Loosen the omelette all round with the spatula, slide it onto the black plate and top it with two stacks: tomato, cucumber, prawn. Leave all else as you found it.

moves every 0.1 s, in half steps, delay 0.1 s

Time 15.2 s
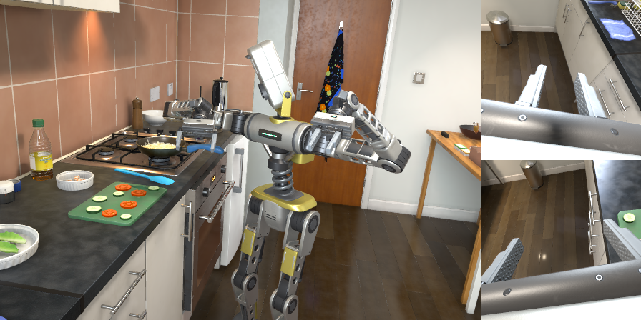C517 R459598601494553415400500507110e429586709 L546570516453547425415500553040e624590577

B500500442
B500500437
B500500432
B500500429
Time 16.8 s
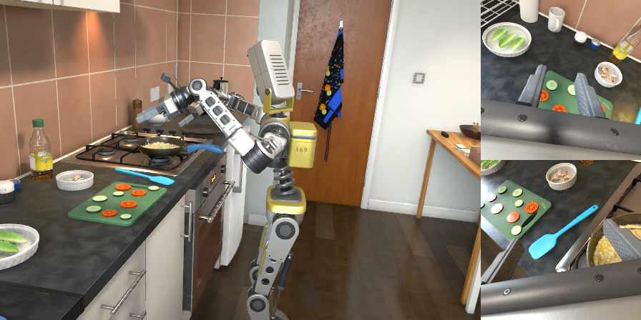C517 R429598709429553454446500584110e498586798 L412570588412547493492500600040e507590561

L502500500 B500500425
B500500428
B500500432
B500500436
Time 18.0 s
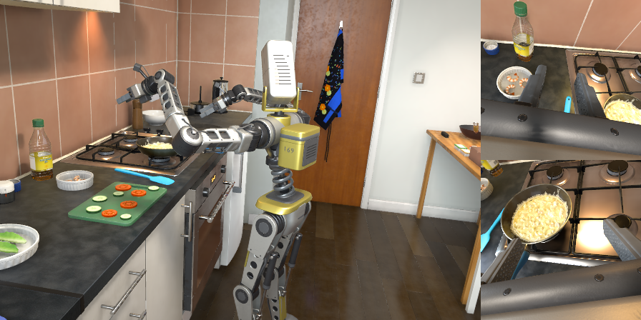C517 R454598763416553493492500600110e556586809 L383570665419547536540500592040e454590596

L500500496 B500500489
R498500498 B500500495
hold
R500500500
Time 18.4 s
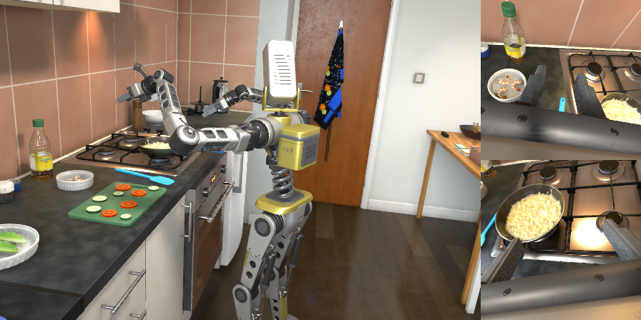C517 R456598765415553495494500600110e558586809 L382570668420547537542500591040e453590598

hold
hold
hold
L500512504486508501500
L499528508470518502500
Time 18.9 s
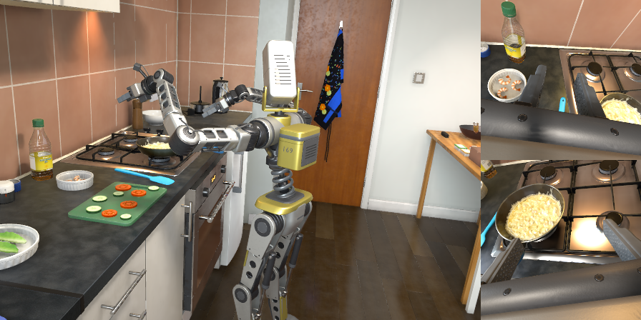C517 R456598765415553495494500600110e559586809 L383571668421548537544503590040e453590598

L499542512456528503500
L499554514444538504500
L499562516434548504500
L499568518428554503500
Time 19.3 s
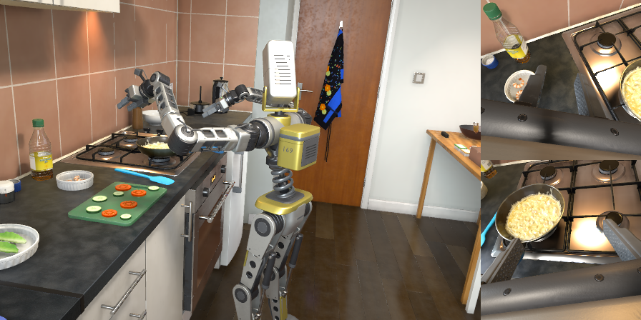C517 R456598765415553495494500600110e559586809 L382582671429561535565537566040e451590600

L499570518428558503500
L499570518432562501500
L499570516436566500500
L501570516438570498500
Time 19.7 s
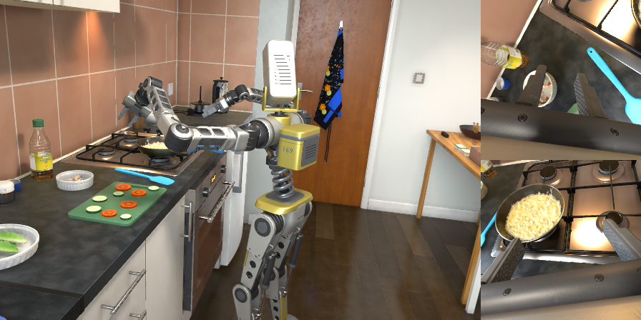C517 R456598765415553495494500600110e559586809 L382597675444578528582557505040e446590606

L501570518442572496500
L501568518446574494500e482498531
L501568516450578493500e484494531
L501566516455580491500e484500533
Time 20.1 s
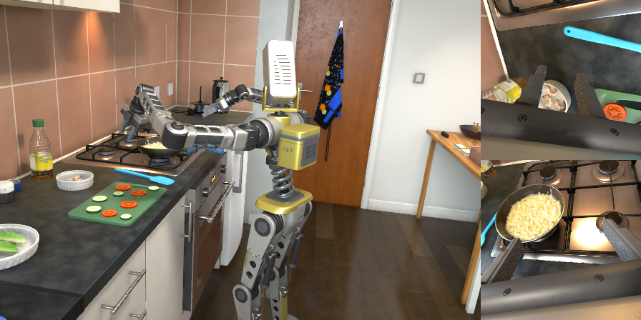C517 R456598765415553495494500600110e559586809 L382613678462590520568542440040e442589613

L501566516459582489500
L501566518463584487500
L501566516469586486500
L501564516471586484500
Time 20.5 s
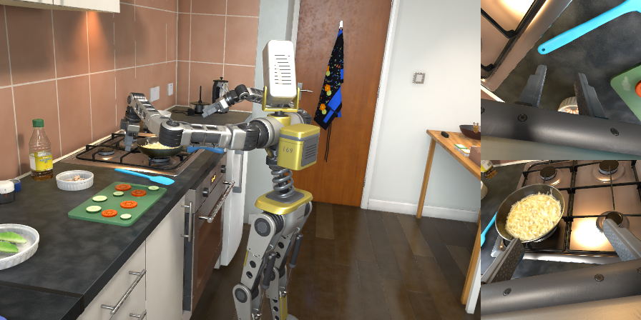C517 R456598765415553495494500600110e559586809 L382627682481598511519515403040e438591622

L501560514475580482500
L501554514481572483500
L499542510487558487500
L500530506491542489500
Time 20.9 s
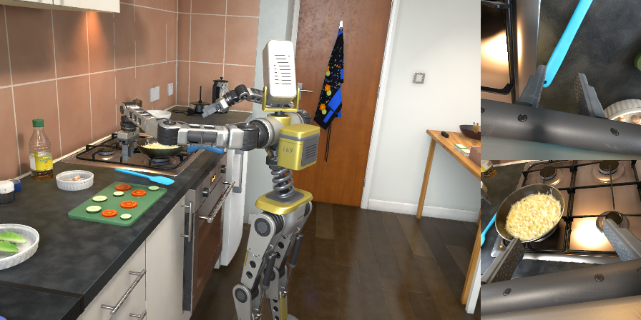C517 R456598765415553495494500600110e559586809 L382639685497600502468501405040e434593633

L500516504494522494500
hold
hold
L500498498
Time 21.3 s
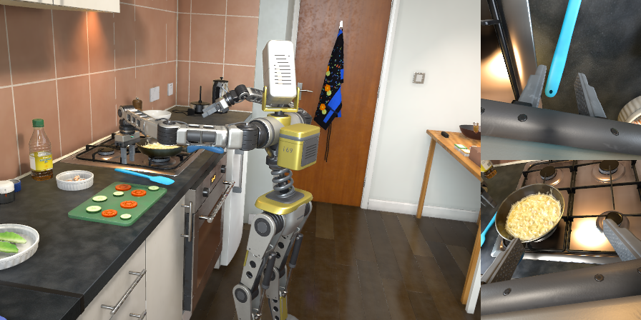C517 R456598765415553495494500600110e559586809 L382641685500600500459500409040e434594636

hold
hold
L502514502
L504530502500502500500
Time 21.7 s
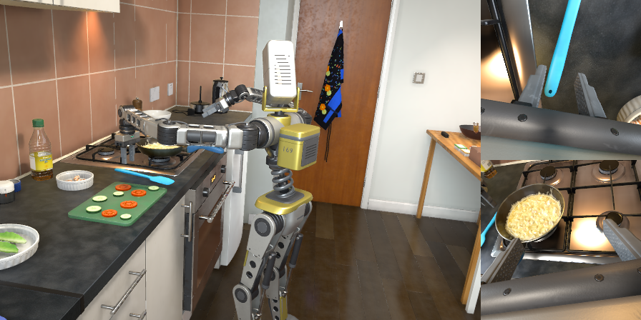C517 R456598765415553495494500600110e559586809 L382642685500600500459500409040e434594636

L504540500500504500500
L504544502
L504542502502502502500
L502536500
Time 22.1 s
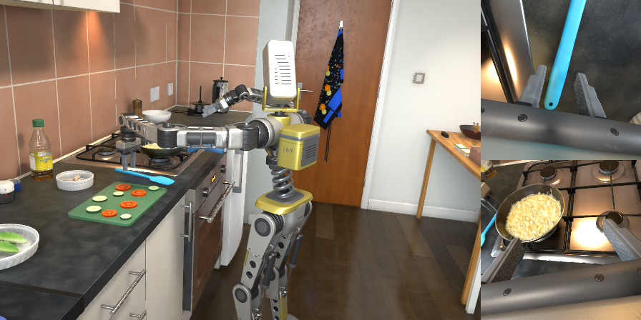C517 R456598765415553495494500600110e559586809 L383651686500600500457500410040e434598635

L500524500500502500500
L500514500
hold
L500502500500500500460
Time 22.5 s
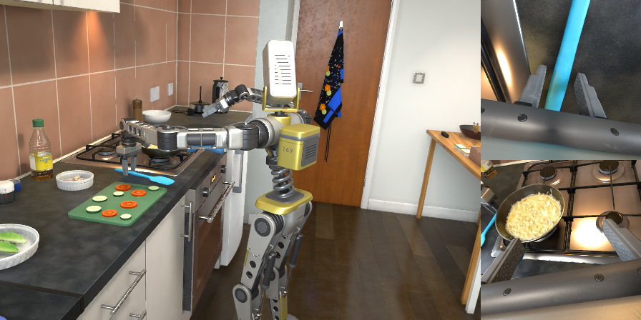C517 R456598765415553495494500600110e559586809 L383654686500600500456500410040e434599634

hold
hold
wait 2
L500490498500498500500
L500478496
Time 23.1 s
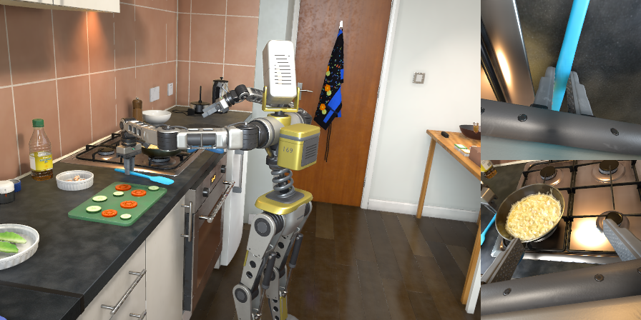C517 R456598765415553495494500600110e559586809 L383654686500600500456500410018e434599634

L498460494500494500500
L499450490500488500500
L497440482500480500500
L496438476500474498500
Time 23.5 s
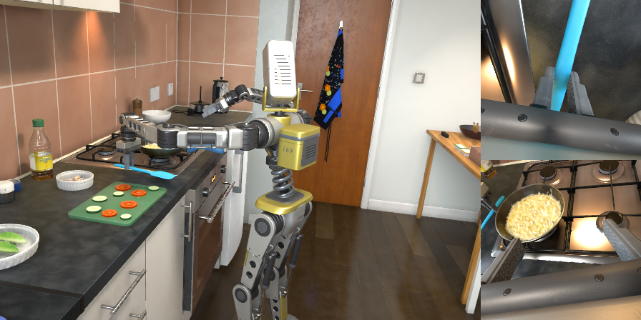C517 R456598765415553495494500600110e559586809 L383645684499600500463500407018e435595633

L496442476500470498500
L496450476500470500500
L496462478500474500500
L497474482500478500500
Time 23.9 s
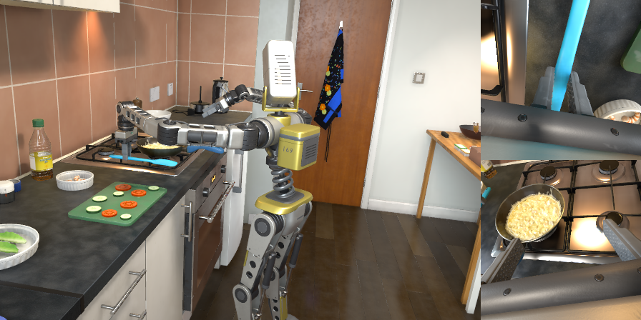C517 R456598765415553495494500600110e559586809 L382633678500600500484500401019e435591631

L499486492
L500496498498496500500
L500500500
hold
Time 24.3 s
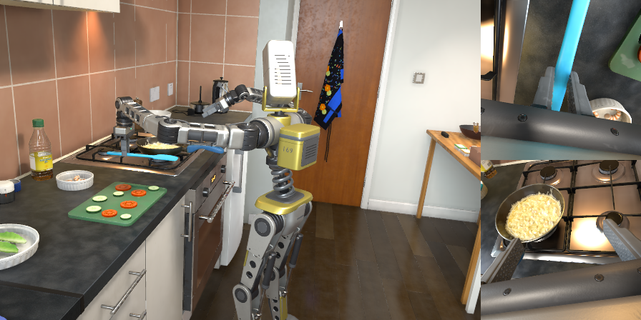C517 R456598765415553495494500600110e559586809 L382631677500600500492500400019e435591630

L500498498500498500500
L499492492500484500500
L495484482502468500500
L494476472502448500500e505484484
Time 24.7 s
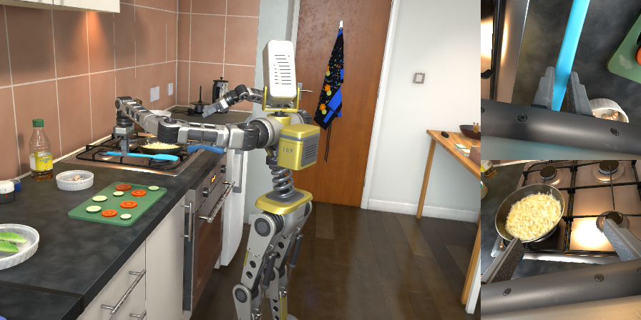C517 R456598765415553495494500600110e559586809 L381630676500600500500500400018e436590630

L492472463500430498500
L491472461500420498500
L488478465500414500500
L486486471498412500500
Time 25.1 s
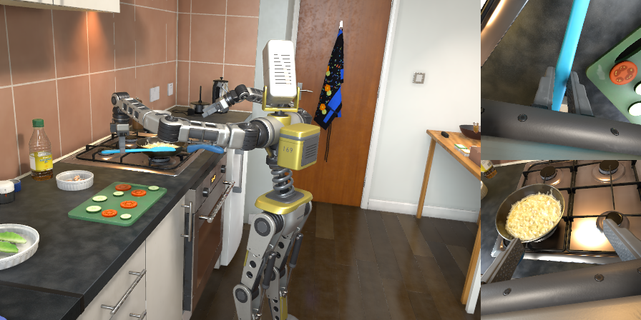C517 R456598765415553495494500600110e559585809 L380624668500600501551500414018e437587627

L483492479500412500500
L483498487500412500500
L482504493500412500500
L482512501500412500500
